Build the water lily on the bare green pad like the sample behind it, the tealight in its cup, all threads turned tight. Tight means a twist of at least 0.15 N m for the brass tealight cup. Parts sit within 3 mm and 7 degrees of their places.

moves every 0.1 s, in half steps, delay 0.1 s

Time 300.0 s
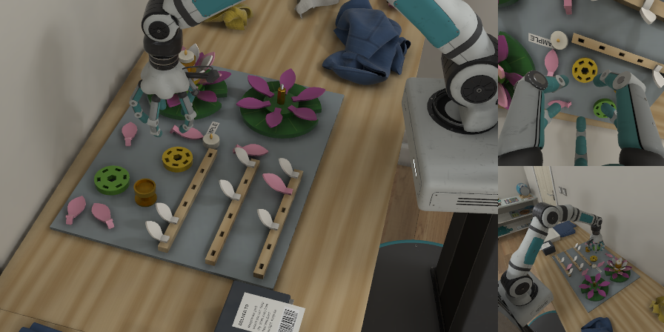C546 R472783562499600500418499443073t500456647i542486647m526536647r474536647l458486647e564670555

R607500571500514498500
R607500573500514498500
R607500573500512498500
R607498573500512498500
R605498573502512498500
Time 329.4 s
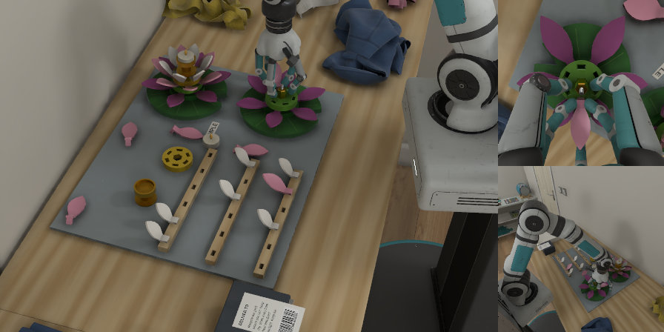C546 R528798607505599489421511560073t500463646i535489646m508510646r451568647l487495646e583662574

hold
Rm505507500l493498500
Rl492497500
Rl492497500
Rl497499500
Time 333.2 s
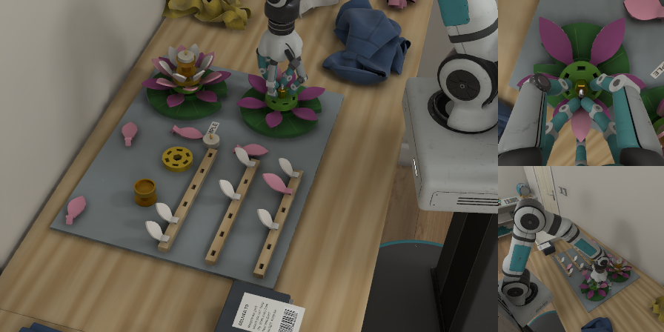C546 R528797606502600494421505561069t500463646i535489646m505506646r451568647l492498646e585660572

Rm500502500
Rm500502501l501500501
Rl501499501
hold
R502500500m500501501l499499500
R502488500
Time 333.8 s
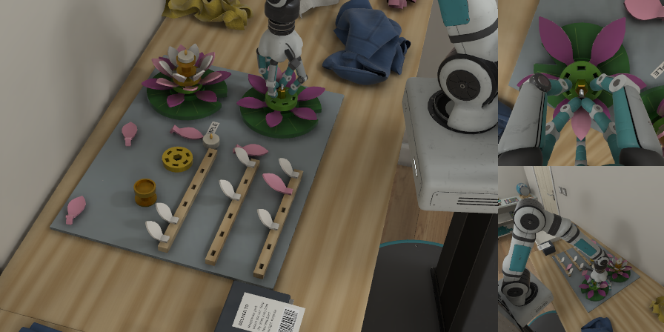C546 R528797606502600494421505561070t500463646i535489646m505507647r451568647l493498647e585660572

R502472500m500499500
R498446498500502500500
R489426495
R466420483500502500500
R439428471502504500500
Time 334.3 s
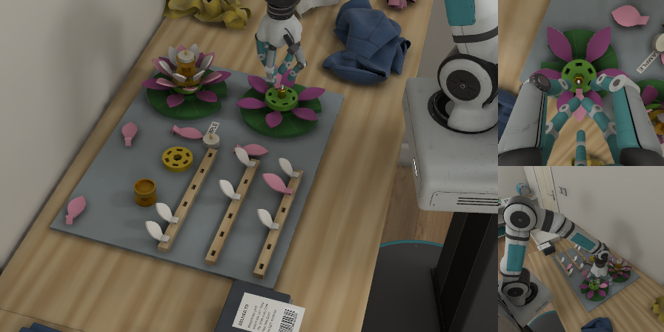C546 R524782604502600494422505562070t500463646i535489646m505507647r451568647l492497647e591656566

R410452460502508500500
R391476452502510500500
R385492448502508502500
R385498448502508502500
R387498450500510502500
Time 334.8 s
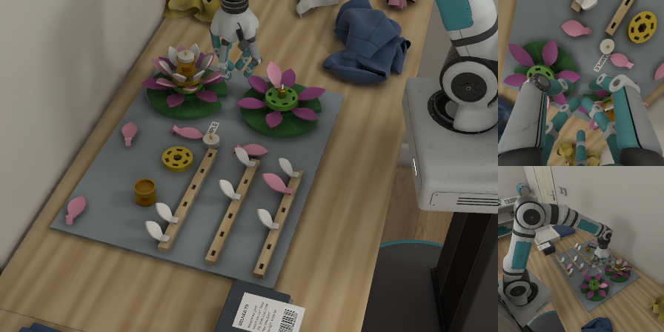C546 R496775592502600497427504568070t500463646i535489646m505507647r451568647l492497647e578662564

R387498450500510502500
R387500448502508502500
R387502448502508504500
R387514450502510504500
R389530452502510502500
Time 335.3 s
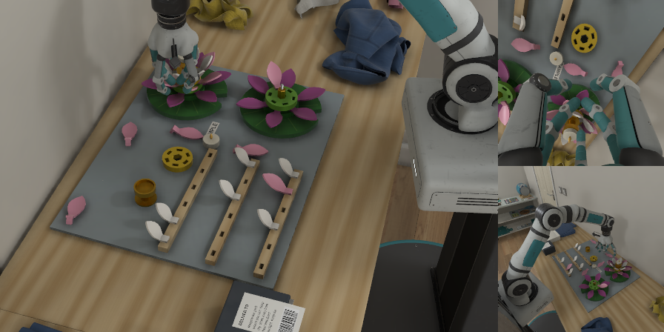C546 R467775579501600499432502574070t500463646i535489646m505507647r451568647l492497647e561673562

R397556455502508502500
R412578460500506504500
R441586473500504504500
R469580489
R490558497
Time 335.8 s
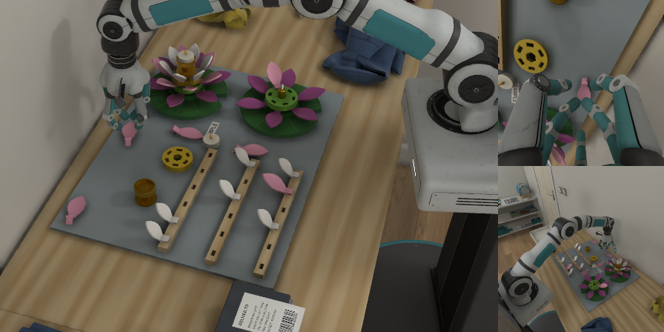C546 R444794568501600500437501578070t500463646i535489646m505507647r451568647l492497647e541699558

R500536502
R502516502
hold
hold
hold
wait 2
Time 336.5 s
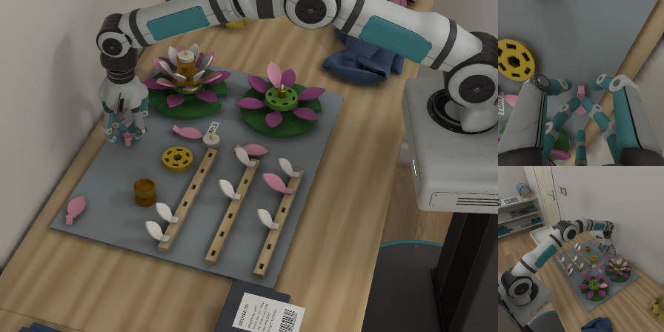C546 R443801568500600500437500578070t500463646i535489646m505506647r451568647l492497647e539704558

R502496504
hold
R504498502
hold
R502498500
Rm505507501l492498501
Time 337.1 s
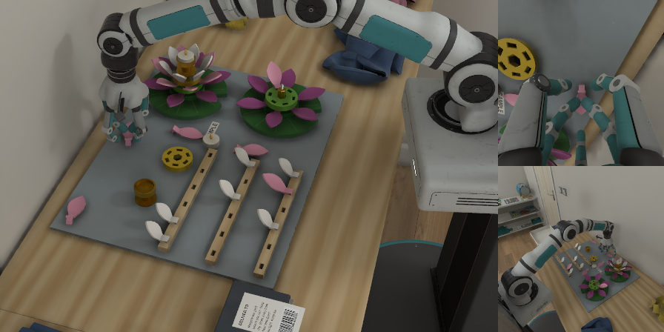C546 R443801568500600500437500578070t500463646i535489646m505507647r451568647l492497647e539704558

hold
Rm505507501l492498501
Rm505507500l492498500
Rl495498499
Rm502503499l497499499
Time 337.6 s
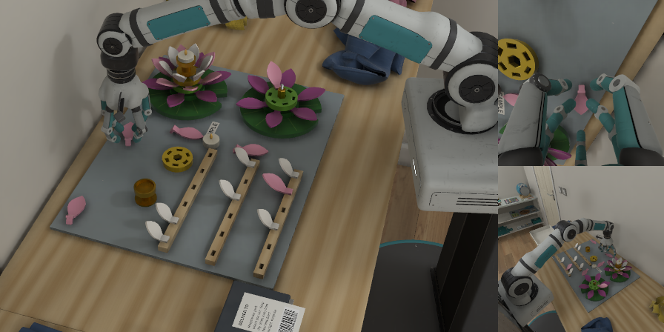C546 R443801568500600500437500578077t500463646i535489646m511515647r451568647l482494647e539704558

hold
hold
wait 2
R500510500500502500500
R500522500
R500526500500502500500
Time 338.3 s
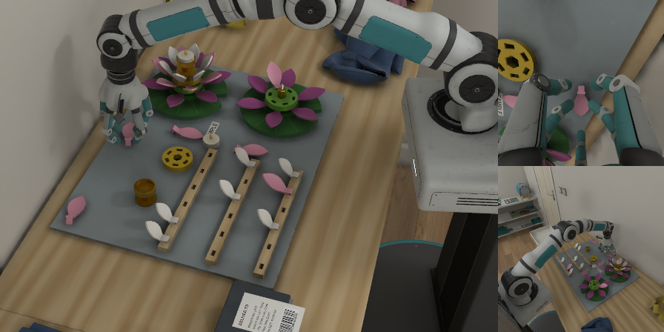C546 R442804568500600500438500578078t500463646i535489646m512517647r451568647l481494647e538706558

R502524500
R502518500
R502512502
R502506502
R502502502
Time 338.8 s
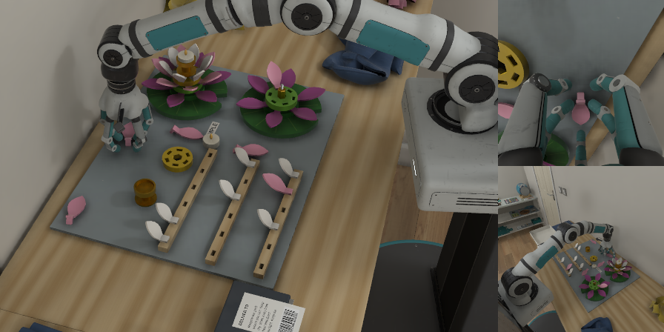C546 R442808568500600500438500579078t500463646i535489646m512517647r451568647l481494647e537708558

hold
hold
Rm496495500l506502500
hold
hold
hold
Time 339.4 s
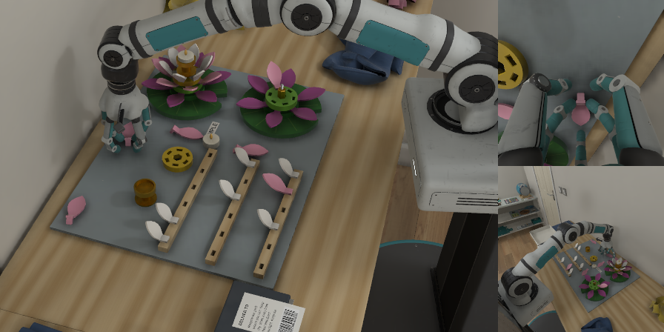C546 R442809568500600500438500579075t500463646i535489646m509513647r451568647l485495647e537709558

Rm499498499
Rm498497498l503501499
Rm498496498
Rm497496498l504502498
hold
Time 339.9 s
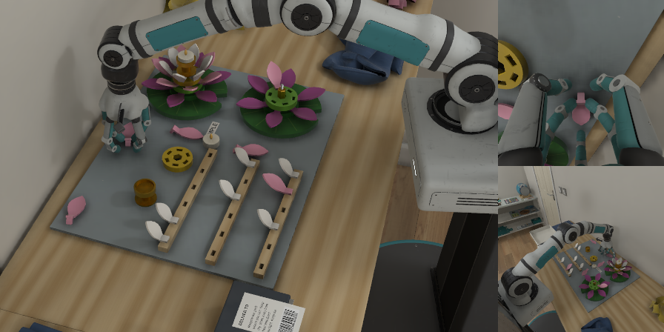C546 R442809568500600500438500579074t500463646i535489646m509511647r451568647l486495647e537708558

Rm496497498l505503497
hold
hold
R502486500
R502470502
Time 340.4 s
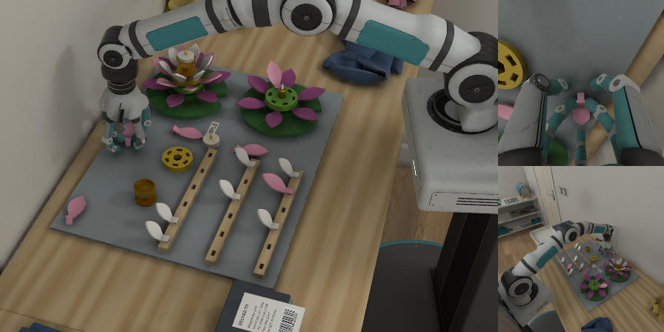C546 R442808568500600500438500579073t500463646i535489646m509511647r451568647l487495647e537708558

R506444503
R514422505500504500500
R539408512498510502500
R566406524496518502500
R589416532494524503500
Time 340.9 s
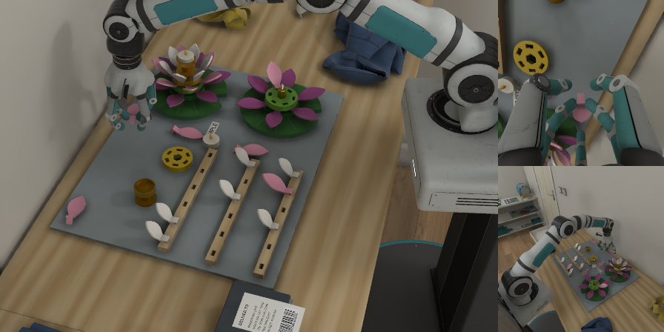C546 R448790570499600499442500582073t500463646i535489646m508511647r451568647l487495647e543696558

R602432537494528503500
R612452538492530503500
R618470541492532503500
R622486543492534503500
R622496543492534503500
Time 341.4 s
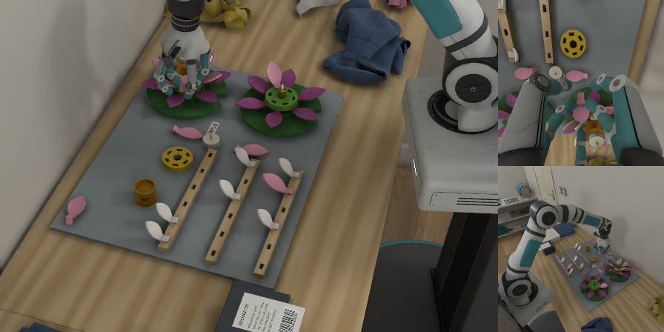C546 R481776581493600493471504595073t500463646i535489646m508511647r451568647l487495646e572665562

R622500541490532503500
R622498541490532501500
R622500541490532501500
R620504541490532501500
R604518537492528499500
